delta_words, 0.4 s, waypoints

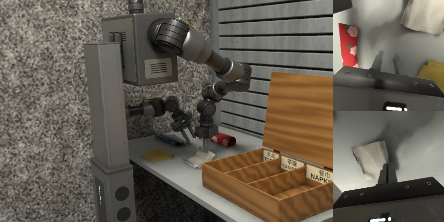R 163 584 1800, -3 100 2, 87 2 49, 3. L 95 558 1932, 43 90 6, -80 41 -45, 30. Base. Camera 639, -1 21 98, 100 6 0

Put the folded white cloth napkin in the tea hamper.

R right 6 up 153 near 26 tipaway 1 tipleft 1 close 3 L right 0 B500500500
